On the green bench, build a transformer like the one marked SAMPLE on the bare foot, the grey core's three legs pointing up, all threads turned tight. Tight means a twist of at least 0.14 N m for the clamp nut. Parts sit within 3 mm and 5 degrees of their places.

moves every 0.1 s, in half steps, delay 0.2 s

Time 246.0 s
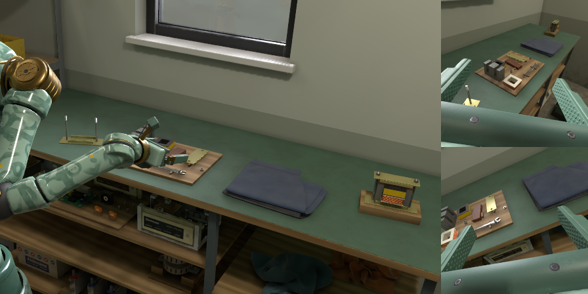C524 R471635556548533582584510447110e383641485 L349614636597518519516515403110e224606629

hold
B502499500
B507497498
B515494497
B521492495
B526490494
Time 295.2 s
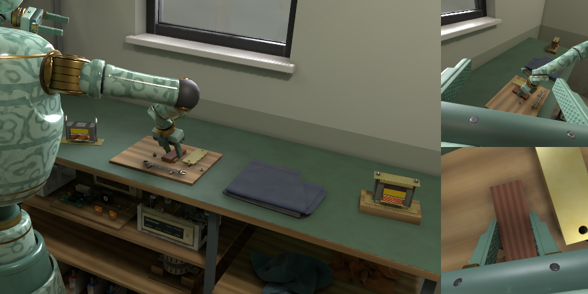C524 R462689660519591538590500456040e478603581 L369577659597518515512515402110e244573657

hold
R500474500
R497448500500496500500
R487430506501486502500
R475424507501476502500
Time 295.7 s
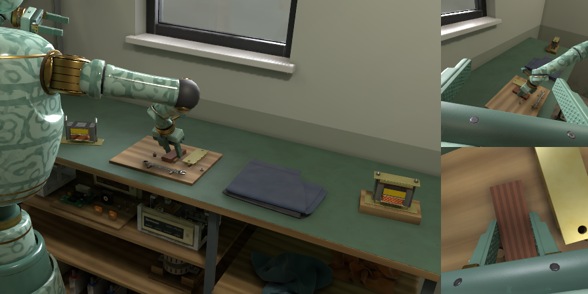C524 R463688660519591537590500456040e479602581 L370577660597518515512515402110e244573657

R469426510500468500500
R468432511500464500500
R463440512501462502500
R462446513503464500500
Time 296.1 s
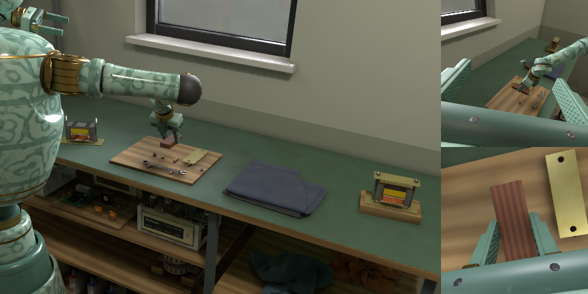C524 R459673661512591540596500471040e480597576 L370577660597518515512515402110e244573657

R454456514502464499500
R447468514500462500500
R440480518500462500500e497488525
R435490519501464502500
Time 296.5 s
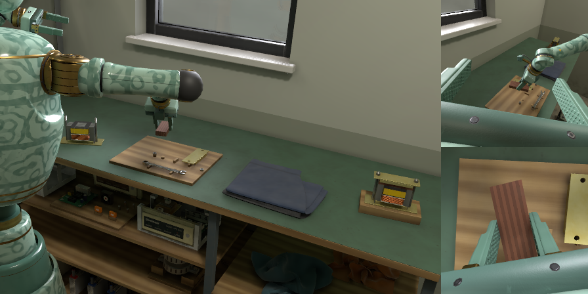C524 R449662664500591542600500501040e480594577 L370577660597518515512515402110e244573657

R434494517501464502500
R434496517502462499500
R433496519502462499500
R431496517500464500500
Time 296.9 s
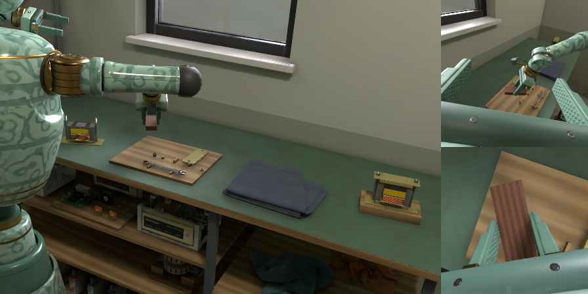C524 R436661667488591540596500528040e479593585 L370577660597518515512515402110e244573657

R433496516501464502500
R434494517501464502500
R434494517500464500500
R434494517500464500500e476496550
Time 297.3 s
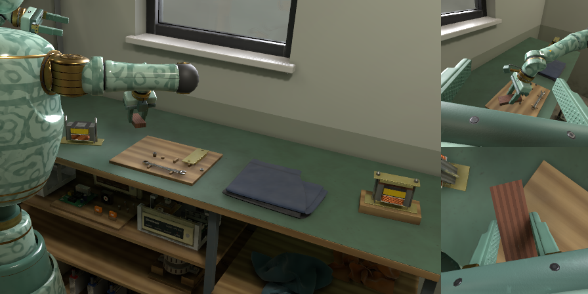C524 R421661671477591536585500553040e475594594 L369577660597518515512515402110e244573657

R433494516501462502500e475496549
R435496515503464500500e474498547
R436496513502464499500
R435494515500464500500
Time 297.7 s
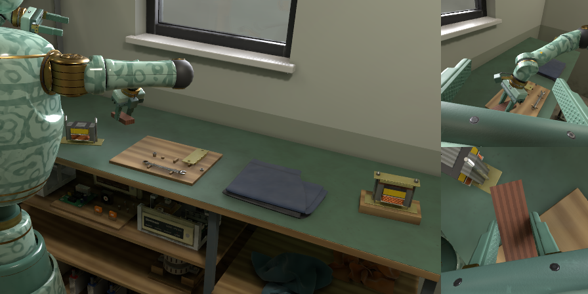C524 R407661674468591528567500574040e470593605 L369577660597518515512515402110e244573657

R436494516501464502500
R435496515501464502500
R436496513500464500500
R436496513500464500500
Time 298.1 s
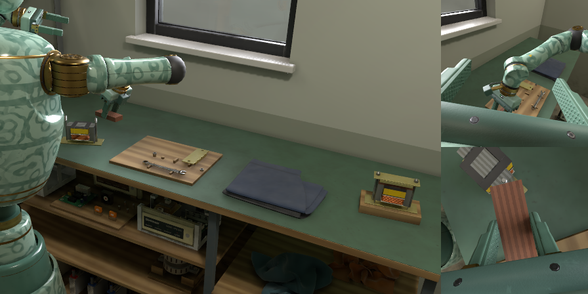C524 R395661677462590520547500588040e464594613 L369577660597518515512515402110e244573657

R437496515501464502500
R436494516501462502500
R437496515500464500500
R440498512500466500500
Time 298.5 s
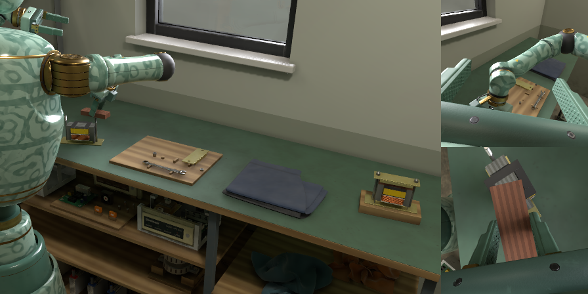C524 R381661680458590509522500598040e454595623 L369577660597518515512515402110e244573657

R454504509503474500500
R469510507503482500500
R487508503
R496500498500498500500
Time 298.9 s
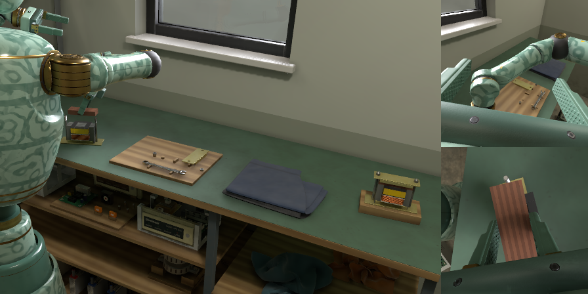C524 R368662683457590499496500600040e441597632 L369577660597518515512515402110e244573657

hold
hold
R503498497498500501500
R503502497
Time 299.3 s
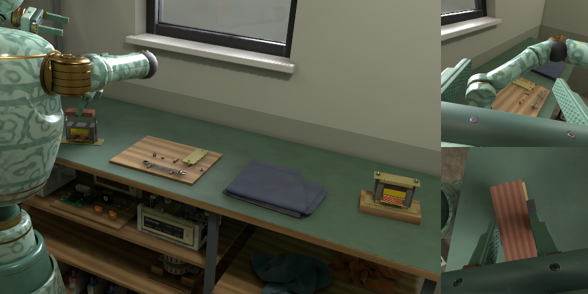C524 R367663683457590498494500600040e441597633 L369577660597518515512515402110e244573657

R503506497
R500508497
R499516498
R499524498
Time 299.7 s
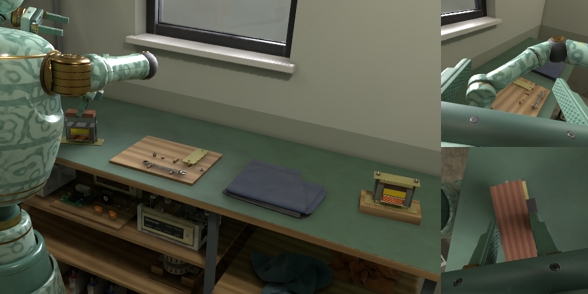C524 R367665683457590497494500600040e441598633 L369577660597518515512515402110e244573657

R502528499
R502526499
R500518497
R499510498
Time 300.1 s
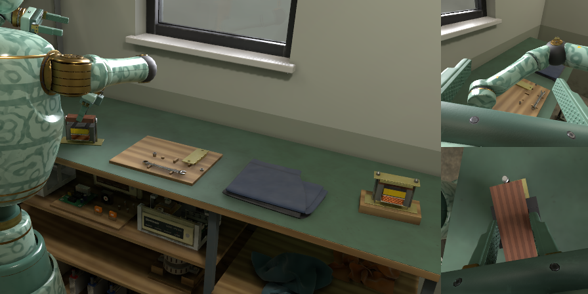C524 R367670683457590497494500600040e440601633 L369577660597518515512515402110e244573657

R500502500
hold
hold
R500500497499500498516
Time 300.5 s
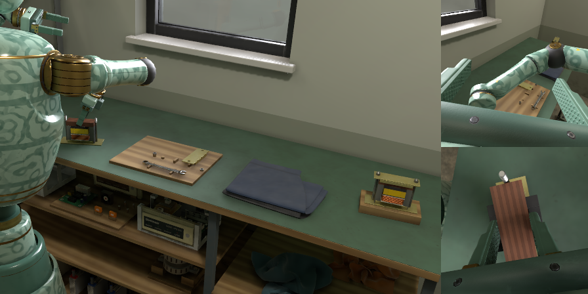C524 R367673683456590497494500600040e439603633 L369577660597518515512515402110e244573657

hold
hold
hold
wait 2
R500470500500502500500
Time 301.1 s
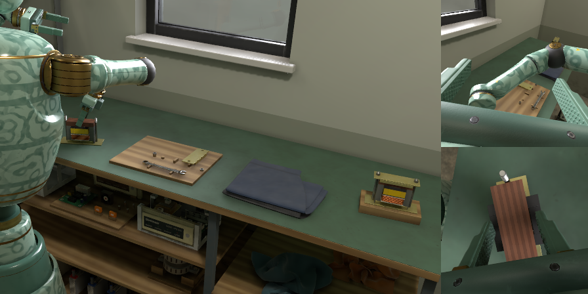C524 R367673683457590497494501600056e439603633 L369577660597518515512515402110e244573657

R504444499501506502500
R525444493501518502500
R547464485500530500500
R565482481500536500500
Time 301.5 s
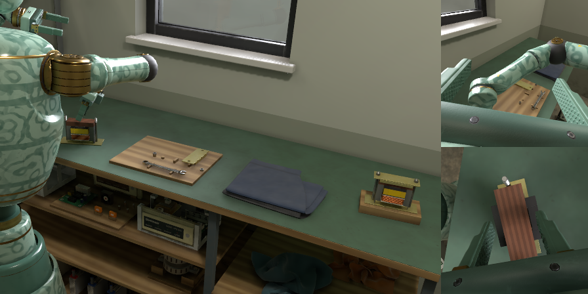C524 R369665682457590500500500600056e443598631 L369577660597518515512515402110e244573657

R573494479500538500512
R576500477500538500500
R576500477500538500500
R576500477500538500500
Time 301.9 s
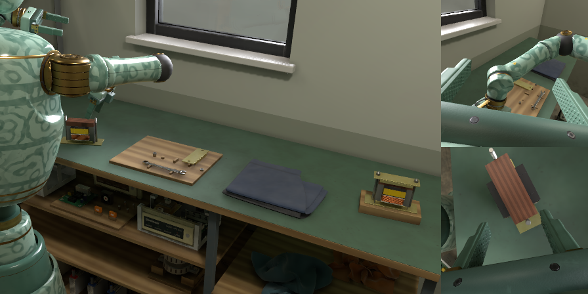C524 R384663679458590512527500596068e457596621 L369577660597518515512515402110e244573657

R576500477500538500500e547488444
R576500477498538501500
R578500478500538500500
R576500477500538500500
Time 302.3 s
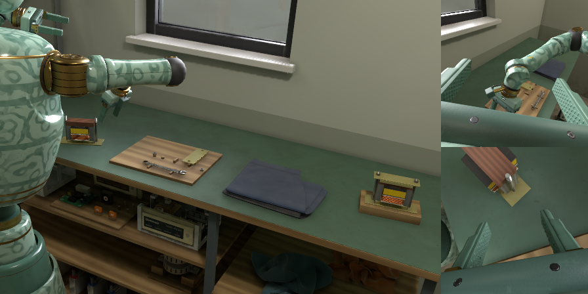C524 R401663674463590523553500585068e468594608 L369577660597518515512515402110e244573657

R576500477500538500500
R578500475500538500500
R578500475499538498500
R578500475499538498500
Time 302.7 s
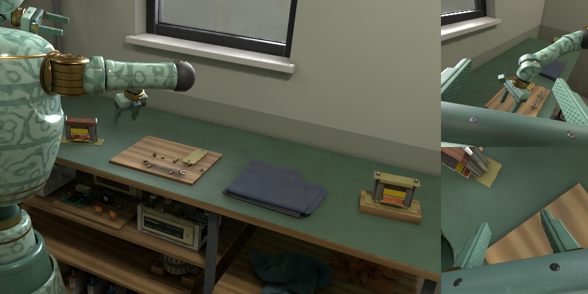C524 R415663670470590532572500569068e474594598 L369577660597518515512515402110e244573657

R579500477500538500500
R578500475500538500500
R578500475500538500500
R579500474500538500500
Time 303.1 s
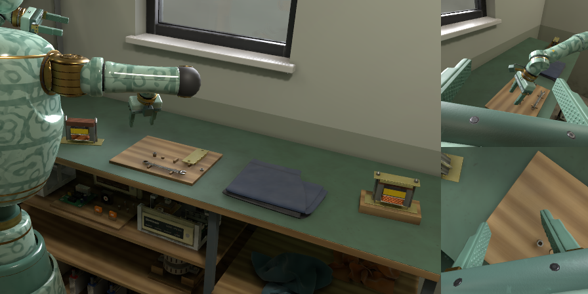C524 R432663666480590539589500546068e479594585 L369577660597518515512515402110e244573657

R579500474499538498500
R579500474499538498500
R578500473500538500500
R578500473502538499500
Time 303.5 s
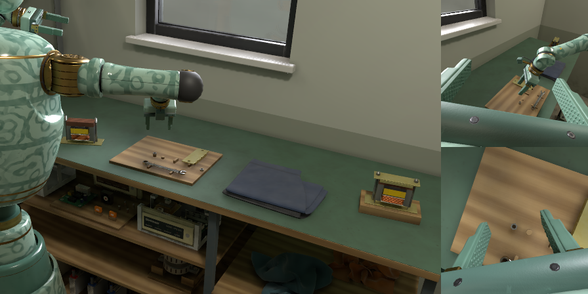C524 R451663660493590542599500516068e481594571 L369577659597518515512515402110e244573657

R579500474500538497500
R579500474499538498500
R578504475500538500500
R573522485500534500500
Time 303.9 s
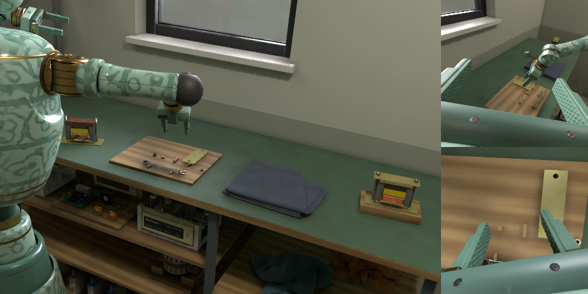C524 R466664656504590543600500491068e481593565 L369577659597518515512515402110e244573657

R563540498500526500500
R540546508499516498500e500504526
R517540515
R503520510
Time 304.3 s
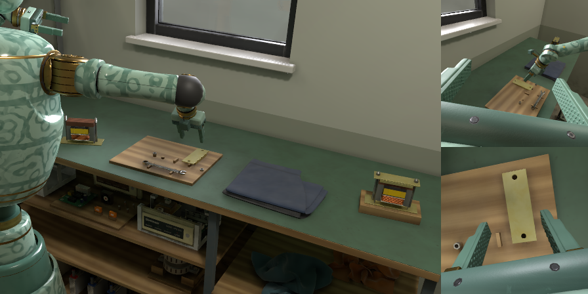C524 R481671655513591540595501468068e481594564 L370577660597518515512515402110e244573657

R500508503
hold
hold
R501522504502502499496
R503544510
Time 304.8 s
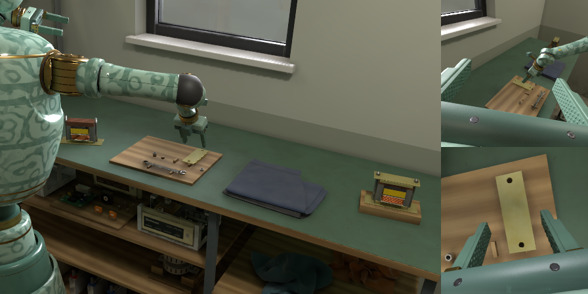C524 R482674656514591540595500468068e481595567 L369577659597518515512515402110e244573657

R504554515500502500500
R505552516500504500500
R507544515
R507532512
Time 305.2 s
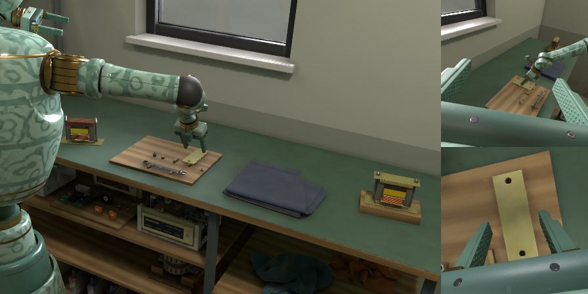C524 R482682658514590540594500466064e481597571 L369577660597518515512515402110e244573657

R503516507
R500504503
hold
hold
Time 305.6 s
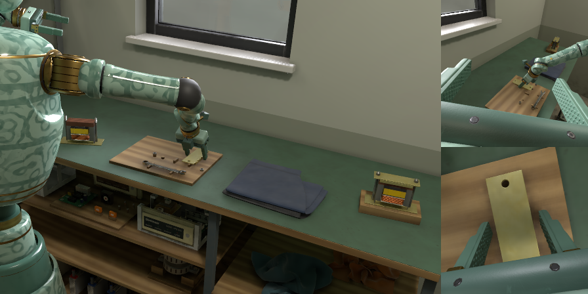C524 R483689661515590540594500465064e480601577 L369577660597518515512515402110e244573657

R499500498500500500460
R499500498500500500460
R500500500500500500460
R500500500500500500490
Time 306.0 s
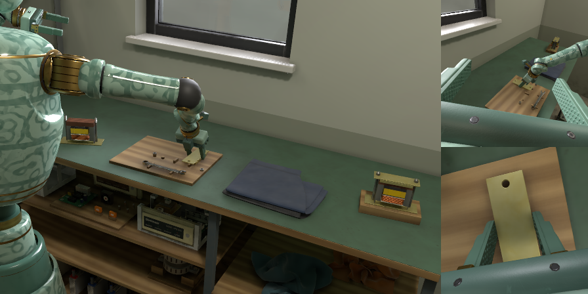C524 R483689661515590540594500465048e480601576 L369577660597518515512515402110e244573657

R500500500500500500490
R500500500500500500490
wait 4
R499474498
R497446500500496500500
R484424505500486500500
R471418508500476500500
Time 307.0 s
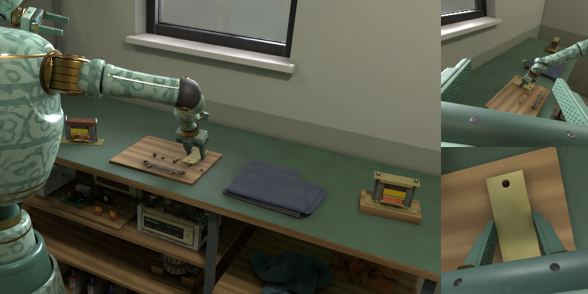C524 R483686661515590540594500465048e480599574 L370577660597518515512515402110e244573657

R460418512501468502500
R455424511501462502500
R446438513500460500500e502478496
R437452515500460500500
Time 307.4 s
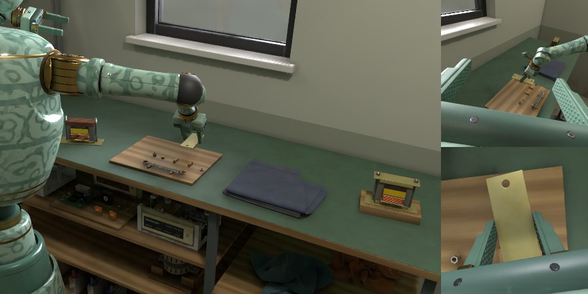C524 R478672662509590542598500480048e481595571 L369577660597518515512515402110e244573657

R427468521501462502500
R418484520501462502500
R414492518500462500500
R413496519500462500500
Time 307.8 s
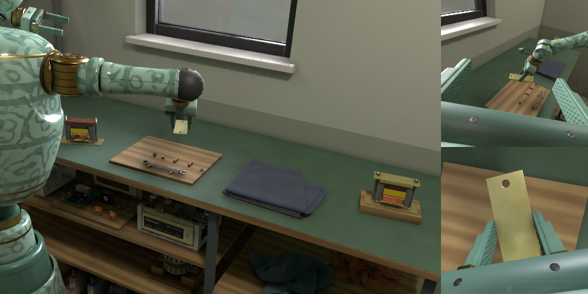C524 R465662665496590543600500509048e481592571 L369577660597518515512515402110e244573657

R411498521500462500500
R413498519501462502500e491498546
R411496518501462502500e489496547
R413496517500460500500e486498553
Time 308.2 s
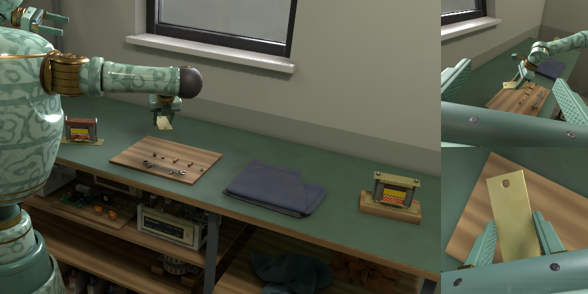C524 R445661669483590540592500539048e479592582 L369577660597518515512515402110e244573657

R413498517500462500500e483500555
R414498518500462500500
R414496518500462500500
R413496517501462502500
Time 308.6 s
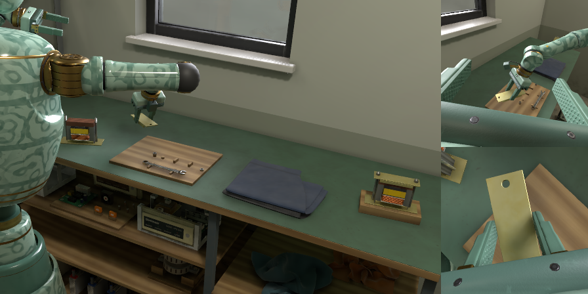C524 R428661672474590534579500561048e477592591 L369577660597518515512515402110e244573657

R413498517501462502500
R415498515500462500500
R415496515500462500500
R415496515501462502500
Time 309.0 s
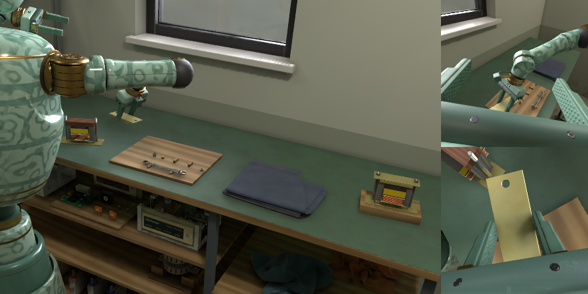C524 R408661676464590524556500583048e469593607 L369577660597518515512515402110e244573657

R415498515501462502500
R416498517500462500500
R416498517500464500500
R417498516500464500500
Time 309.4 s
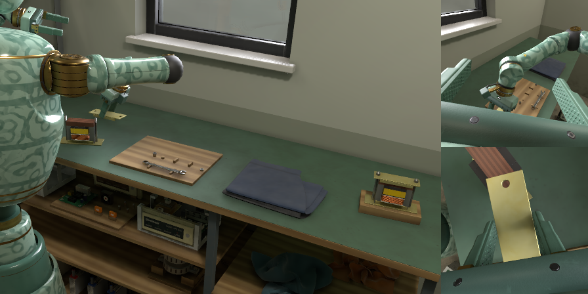C524 R389661679458590513530500595048e458595620 L370577660597518515512515402110e244573657

R416500514500462500500
R420504513501464502500
R445516509503476500500
R473526504502488499500
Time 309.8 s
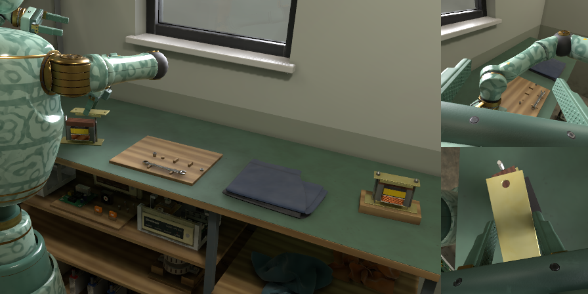C524 R371662682456590501503501600048e444596631 L369577660597518515512515402110e244573657

R491518502500494500500
R500504500
hold
hold
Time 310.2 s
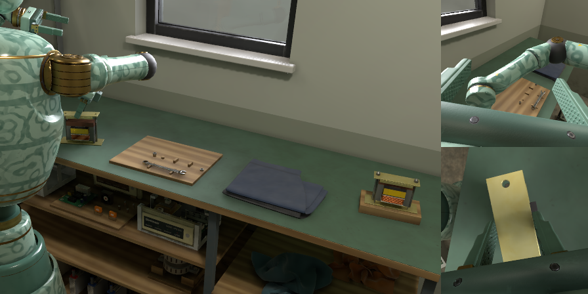C524 R366666683456590497493500600048e440599633 L369577660597518515512515402110e244573657

R499502498
R497506497
R497510497
R500510497
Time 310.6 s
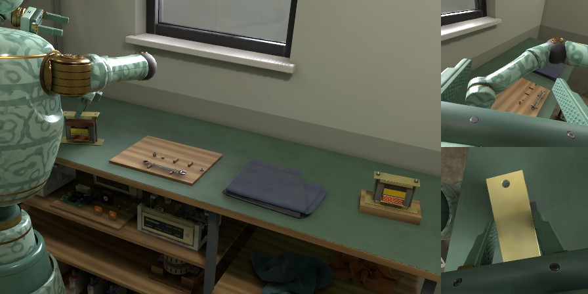C524 R366666683456590497493500600048e440599633 L369577660597518515512515402110e244573657

R502510499
R499510498
R499504498
hold
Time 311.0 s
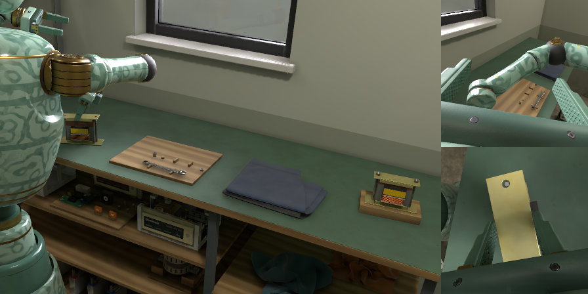C524 R366668683456590497494500600048e439600633 L369577660597518515512515402110e244573657

hold
hold
R500502500
R500506500
R500508500
